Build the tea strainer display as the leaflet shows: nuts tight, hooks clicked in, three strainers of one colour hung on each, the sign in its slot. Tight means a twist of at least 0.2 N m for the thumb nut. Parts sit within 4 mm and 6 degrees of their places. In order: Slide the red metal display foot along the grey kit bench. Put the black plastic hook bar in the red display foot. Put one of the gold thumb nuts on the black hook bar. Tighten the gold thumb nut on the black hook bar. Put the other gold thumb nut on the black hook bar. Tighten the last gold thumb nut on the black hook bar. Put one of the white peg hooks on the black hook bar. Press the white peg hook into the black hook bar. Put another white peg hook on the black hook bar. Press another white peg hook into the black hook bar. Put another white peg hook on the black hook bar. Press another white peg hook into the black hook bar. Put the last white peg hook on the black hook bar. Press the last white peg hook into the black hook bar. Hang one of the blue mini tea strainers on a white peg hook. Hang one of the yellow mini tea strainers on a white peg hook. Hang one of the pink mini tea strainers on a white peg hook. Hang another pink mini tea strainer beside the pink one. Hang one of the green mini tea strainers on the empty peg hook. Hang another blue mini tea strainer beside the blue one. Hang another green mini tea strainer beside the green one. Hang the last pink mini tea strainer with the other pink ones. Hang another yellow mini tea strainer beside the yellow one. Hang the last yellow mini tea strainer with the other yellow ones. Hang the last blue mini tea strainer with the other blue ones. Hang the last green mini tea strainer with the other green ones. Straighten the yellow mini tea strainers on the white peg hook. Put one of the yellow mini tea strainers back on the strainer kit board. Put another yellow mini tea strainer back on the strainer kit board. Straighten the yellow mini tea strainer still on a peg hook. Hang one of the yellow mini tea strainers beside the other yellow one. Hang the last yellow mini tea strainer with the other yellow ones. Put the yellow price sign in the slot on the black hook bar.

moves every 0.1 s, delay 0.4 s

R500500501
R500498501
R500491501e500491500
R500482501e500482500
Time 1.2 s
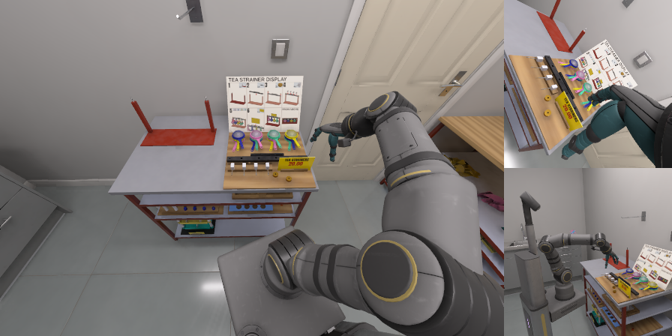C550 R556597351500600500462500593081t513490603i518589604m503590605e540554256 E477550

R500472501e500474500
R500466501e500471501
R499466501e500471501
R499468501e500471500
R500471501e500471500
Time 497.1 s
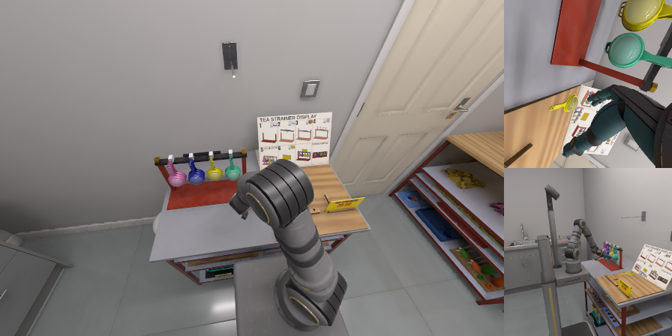C547 R517654363576559527460510591081t512492603i518588605m503587605e513556290 E492547

R530492547512539530500
R521492546513539529500
R512493545514539529500
R498499543514539528500
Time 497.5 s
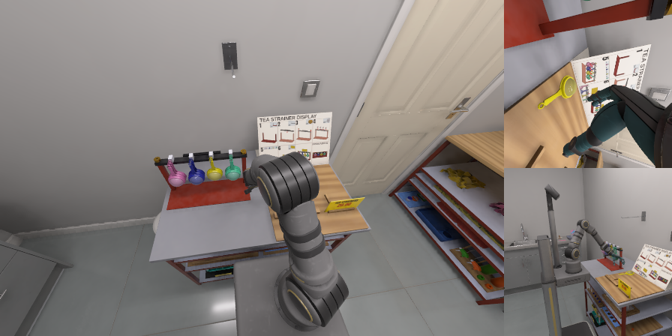C547 R530653375559581499503498600081t512492603i518588605m503587605e517557296 E492547

R487507540513537526500
R483523530510529520500
R485536519507519513500
R492541509504509507500e489525517
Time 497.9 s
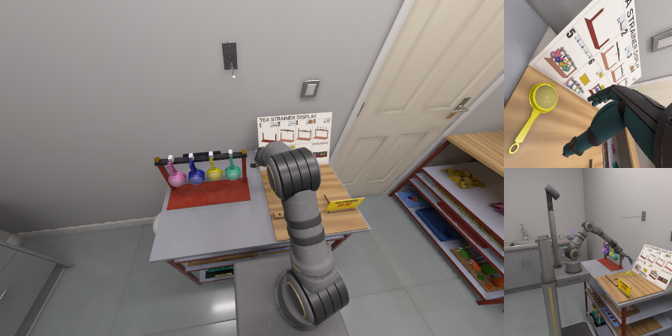C547 R536652389528596492546494588081t512492603i518588605m503587605e522562305 E492547

R496536503
R499524501
hold
hold
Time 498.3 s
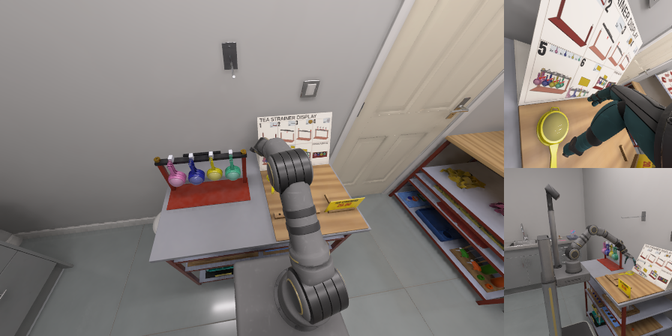C547 R532657400503600498575499566081t512492603i518588605m503587605e522570314 E492547

hold
hold
hold
hold
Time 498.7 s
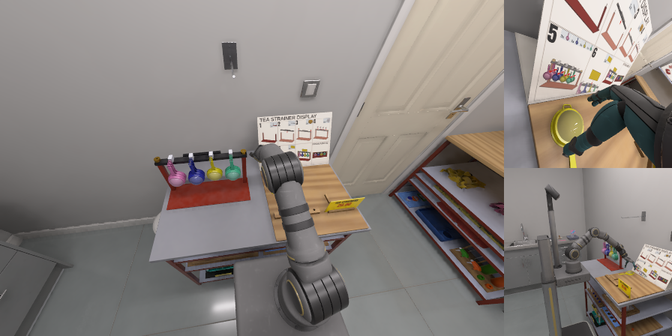C547 R530666401500600500577500564081t512492603i518588605m503587605e520575317 E492547

R501507499
R502515499
R502523499
R501525500
R501523500
R500520500
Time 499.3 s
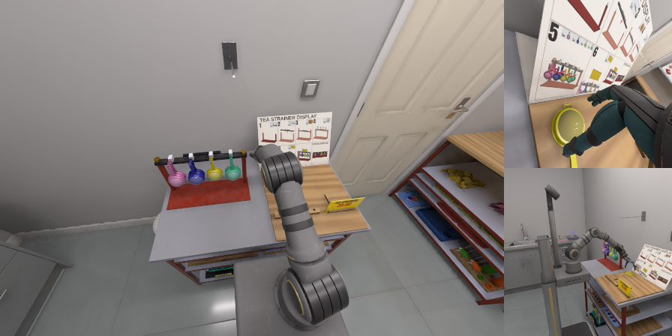C547 R530667401500600500577500564081t512492603i518588605m503587605e520576317 E492547

R501514500
hold
hold
Rt500507501i500497501m500497500
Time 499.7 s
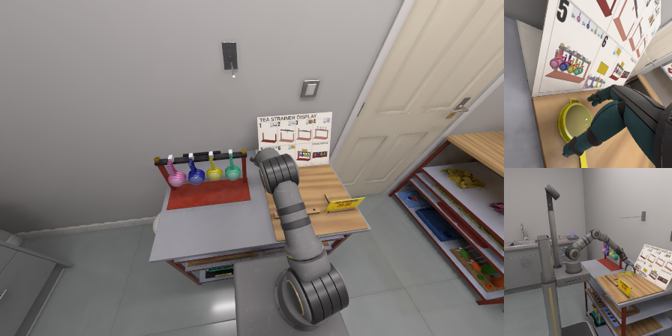C547 R531675400500600500577500564081t512492603i518588605m503587605e519579319 E492547

Rt500509501i500495500m500495500
Rm500495500
Rt500506500i500496500m500494500
Rt500506500i500495500m500495500
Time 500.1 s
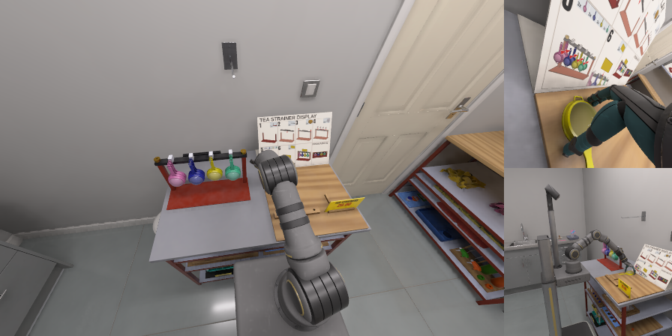C547 R531677400500600500577500564081t512492603i518588605m503587605e518582320 E492547

Rt500506500i500494500m500494500
Rt500501500i500499500m500499500
Rt500507500i500498500m500499500
Rt501512500i500496501m500498500
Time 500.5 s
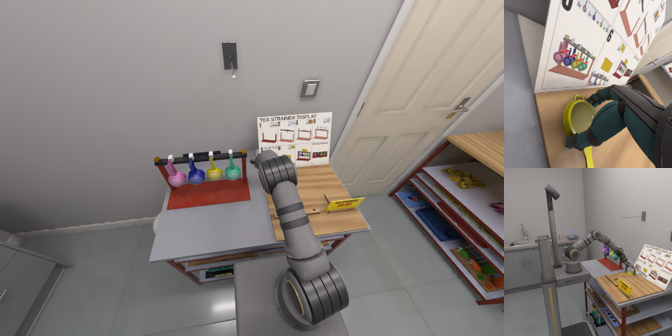C547 R531677400500600500577500564068t513501604i518582605m503582605e518582320 E492547

Rt501514500i500494501m500497500
Ri500492501m500495500
hold
Rt500511500
hold
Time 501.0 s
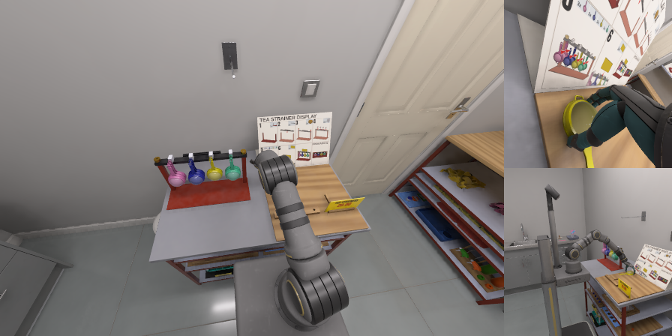C547 R531677400500600500577500564066t513502604i518581605m503581605e518582320 E492547

hold
R500490500
R500479499
R503466498499498499500
R506461494497495497500
R511466487494485491500e506473483
R514477478490475486500e503473481
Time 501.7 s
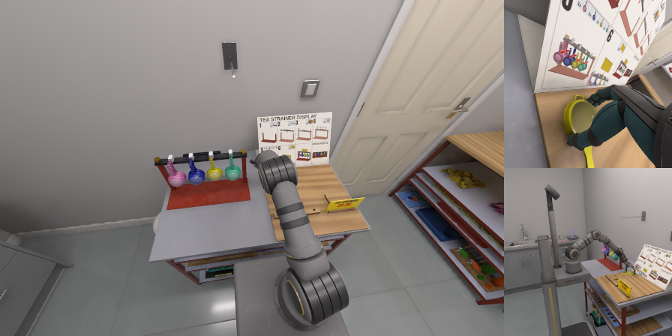C547 R531677400500600500577500564065t513503604i518581605m503581605e518581320 E492547

R509487471488466481500e497475479
R501494467487461479500e493478478
R488496465487459477500
R479496464488459476500
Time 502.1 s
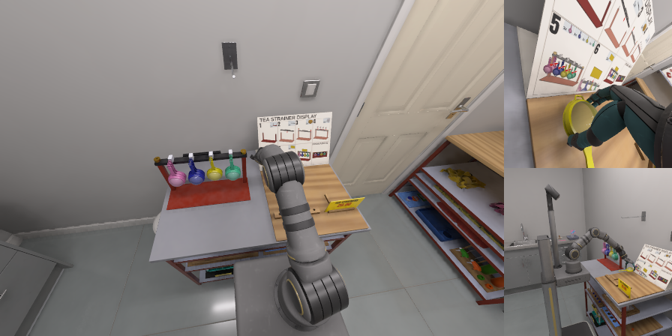C547 R532667399503600498573499568065t513503604i518581605m503581605e521574316 E492547

R470495462490459474500
R464494460492460473500
R460493459494460472500
R458493459495460472500
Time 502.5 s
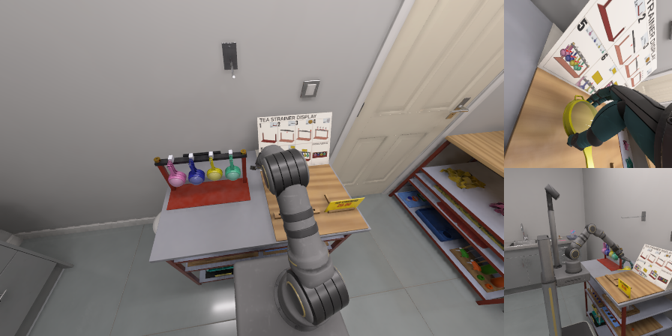C547 R534663389527596491541497591065t513503604i518581605m503581605e519567310 E492547

R457493460496460471500
R456492462497460471500
R454492464499460472500
R454492466500460472500
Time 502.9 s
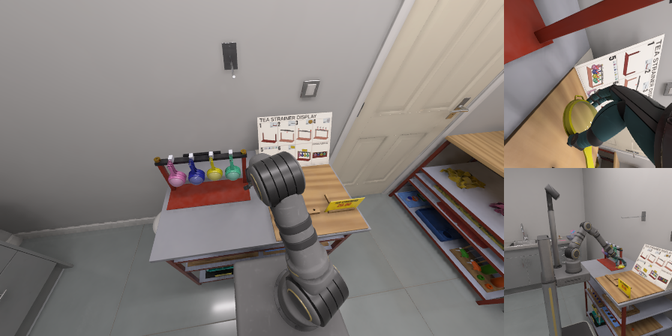C547 R525661377555583501497501600065t513503604i518581605m503581605e513562300 E492547

R453493469501459473500
R453493471502459473500
R452493475503458474500
R451493479504458475500
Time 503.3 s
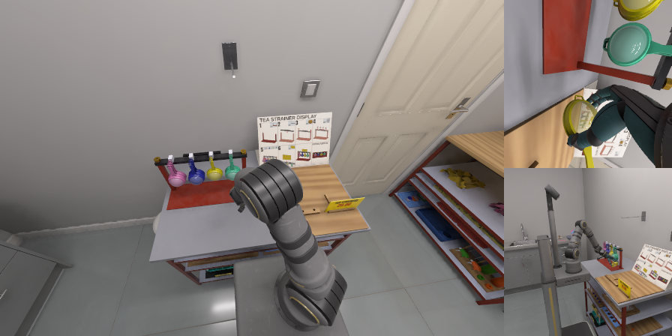C547 R511658366573563527457512589065t513503604i518581605m503581605e509558291 E492547

R451492485505458476500
R451491489507458476500
R452491494508457477500
R454491498509457477500
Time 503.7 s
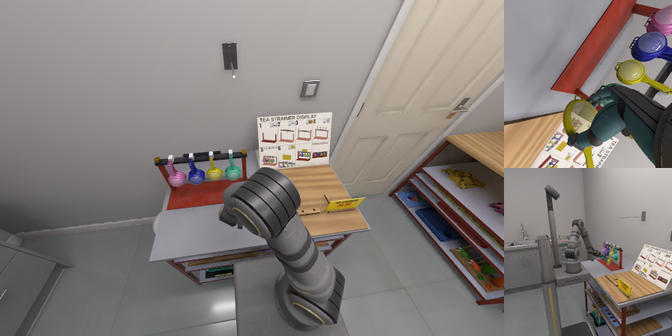C547 R496655358568541561428528563065t513503604i518581605m503581605e507557285 E492547

R456491503510458477500
R459492508511459478500
R465495517510465480500
R473498525509472484500
